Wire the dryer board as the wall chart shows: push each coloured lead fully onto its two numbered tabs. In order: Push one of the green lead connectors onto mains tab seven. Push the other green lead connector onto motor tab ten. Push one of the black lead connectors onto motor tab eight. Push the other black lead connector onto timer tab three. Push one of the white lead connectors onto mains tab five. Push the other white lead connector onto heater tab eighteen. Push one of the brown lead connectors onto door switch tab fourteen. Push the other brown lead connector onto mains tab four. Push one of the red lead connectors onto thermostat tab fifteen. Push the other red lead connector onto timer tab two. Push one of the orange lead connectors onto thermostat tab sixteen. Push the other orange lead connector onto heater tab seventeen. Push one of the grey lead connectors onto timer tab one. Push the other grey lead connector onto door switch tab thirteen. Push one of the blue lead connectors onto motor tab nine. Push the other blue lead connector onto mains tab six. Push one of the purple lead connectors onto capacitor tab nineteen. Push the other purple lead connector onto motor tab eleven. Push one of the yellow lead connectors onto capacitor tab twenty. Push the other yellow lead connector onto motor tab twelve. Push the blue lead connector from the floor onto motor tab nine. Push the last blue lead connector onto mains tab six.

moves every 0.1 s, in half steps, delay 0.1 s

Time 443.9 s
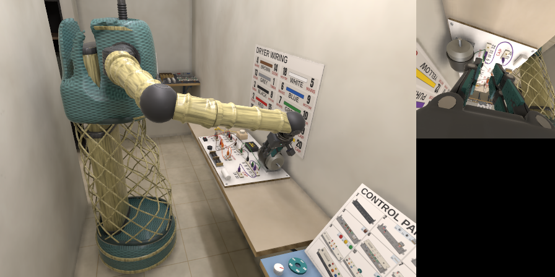C526 R577634500487585551404501474026e472563438

R484416537441472479500
R469436582458458482500
R459462611476450490500e535476524
R455480624489448495500e544486530
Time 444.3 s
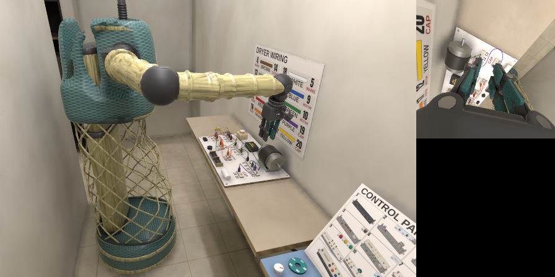C526 R573618510494599514412502452026e474550439

R452488627493448497500e546492530
R453484630495446496500
R451486629497446497500
R452484627497448497500
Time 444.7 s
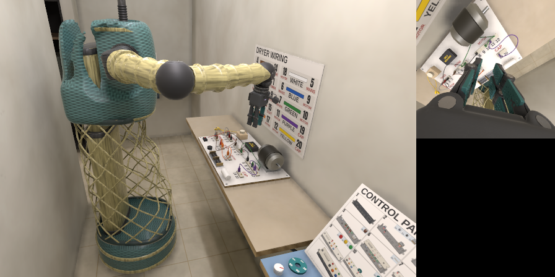C526 R563615537494600506438501422026e483547445

R452484627497450497500e559488549
R454486628500448496500e562488557
R455488626500448496500e566490565
R453486626500448496500
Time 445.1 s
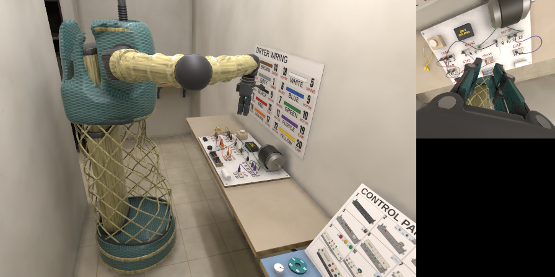C526 R553612565496600502472501404026e497544456

R453486626500450496500
R454484628501448494500e566484585
R454484628502448494500e564488590
R453486626502448494500e559488591
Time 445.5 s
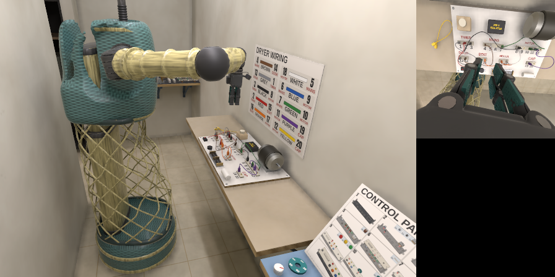C526 R543609592500600500511500401026e511540474

R455486624502450494500e557488601
R455486626502450494500e554490603
R452488627504448495500e549492610
R452486627503448497500e544494610
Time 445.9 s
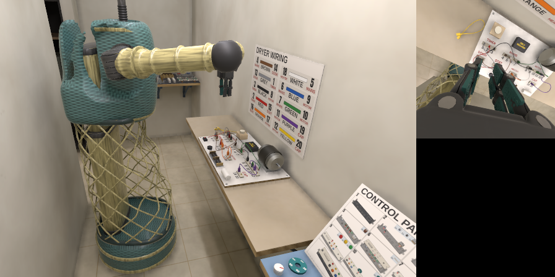C526 R533606619504600502548500412026e524537496

R453486626503450497500e539496612
R455486626506450496500e532498614
R455486624506448496500e526502611
R453484626506448496500
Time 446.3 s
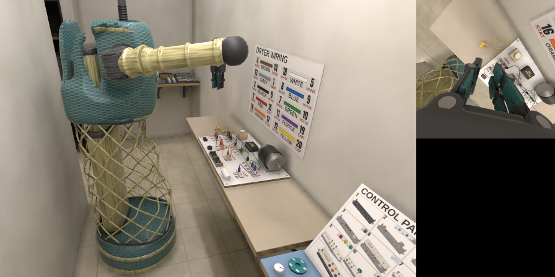C526 R524603647505600506577500437026e533536521

R453484626507448499500
R455486626507448499500e509506615
R455486626507450499500e505514615
R455486626507450499500e499514613
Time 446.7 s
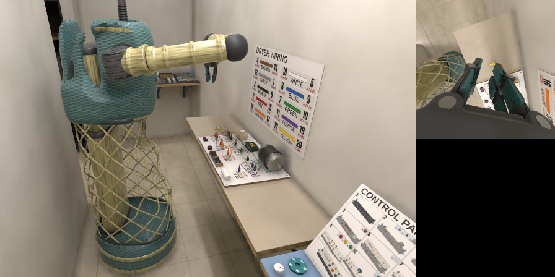C526 R513600674503599511596501472026e537536547

R453486624507450499500e493514612
R454486622507450499500
R460486609507454499500
R468490591506462501500
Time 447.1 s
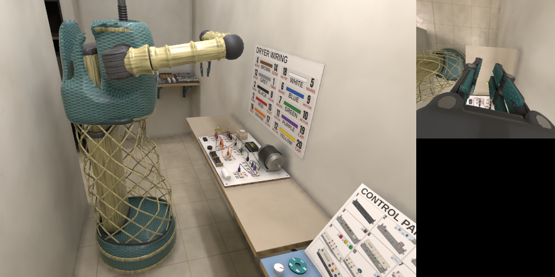C526 R503597701498599515600501509026e535538573

R480492561506476502500
R489494535504486500500
R499498513503494499500
R499500502
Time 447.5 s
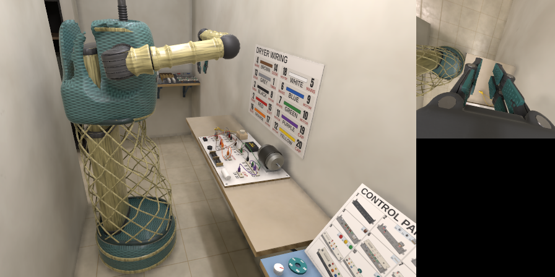C526 R499595713495598517597500526026e532540586

hold
hold
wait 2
R501500498
hold
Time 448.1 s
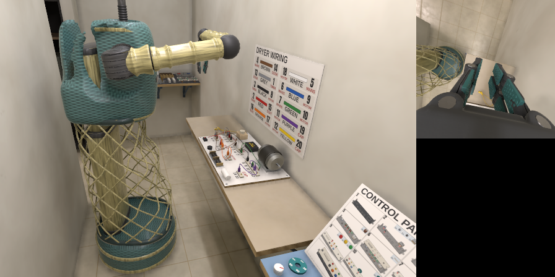C526 R499595713495598518597500526026e532540587

hold
R490508509498502499500
R475520518494502498500
R453538534488504497500
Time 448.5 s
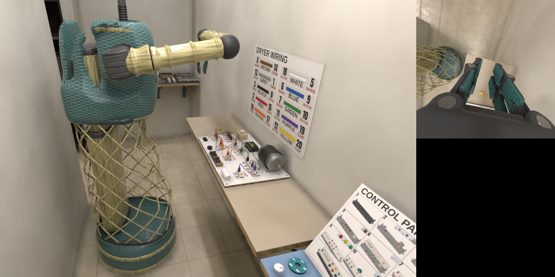C526 R498597714495598517597500525026e532540587

R435552550482508497500
R422564560480510496500e455514611
R436552549485508496500e461532592
R466526523493504497500e480526546
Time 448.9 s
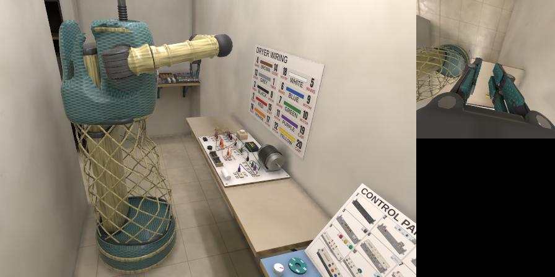C526 R484608725498600504598501520026e525541606

Re496508509
hold
hold
hold
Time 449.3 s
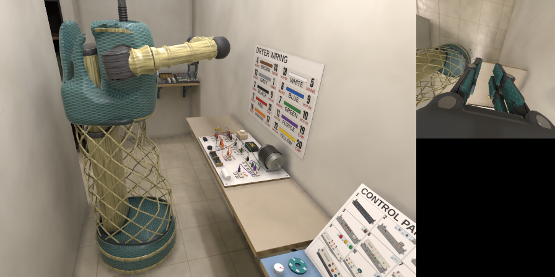C526 R482610726499600502598501519026e523544612

hold
R509506489500498500500
R517514475500494500500
R532526457498490499500
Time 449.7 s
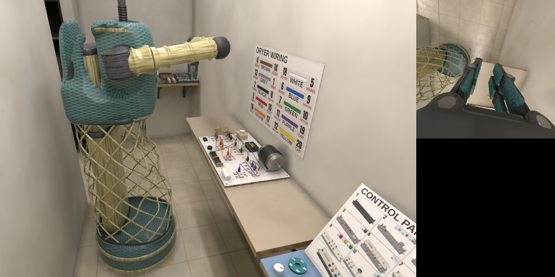C526 R483611725499600502598500520026e523545611

R545540436496486498500
R559550419496482498500
R565554410498480499500
R569558405496480500500e535534408
